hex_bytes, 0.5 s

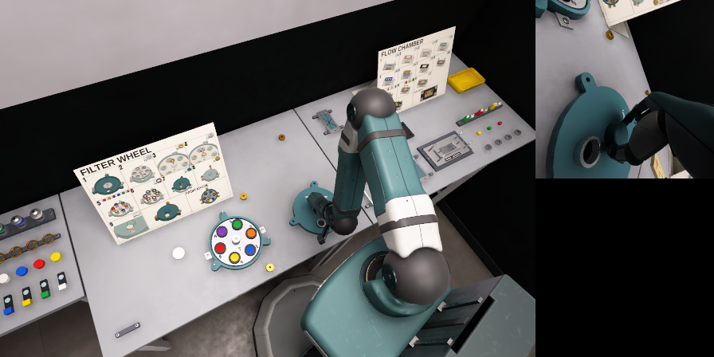R 280 1052 461, 31 92 24, -61 0 79, 23, tips 16 20 124, 16 72 125, 7 44 69. Base. Camera 1943, 8 88 47, 100 -9 0

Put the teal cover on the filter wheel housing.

7EA80A80C936BFBD5DEB78008008008008008008008017C8800800800
